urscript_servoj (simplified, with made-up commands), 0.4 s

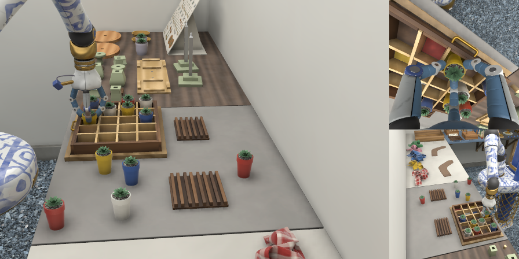R joints -35 42 30 102 -29 44 -13, 318 396 66, 0 0 -100, -4 100 0, 39, tips 0 -26 146, 24 14 146, -24 14 146. Torso joints 542. Base. Camera 477 -896 639, 12 89 -44, 99 -12 2
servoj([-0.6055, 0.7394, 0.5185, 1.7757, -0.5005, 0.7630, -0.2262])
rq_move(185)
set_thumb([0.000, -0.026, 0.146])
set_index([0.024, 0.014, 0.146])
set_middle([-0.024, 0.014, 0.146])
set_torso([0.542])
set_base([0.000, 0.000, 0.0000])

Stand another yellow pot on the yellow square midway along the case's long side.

servoj([-0.6056, 0.7399, 0.5183, 1.7757, -0.5004, 0.7621, -0.2260])
rq_move(175)
set_thumb([0.000, -0.030, 0.146])
set_index([0.027, 0.016, 0.146])
set_middle([-0.027, 0.016, 0.146])
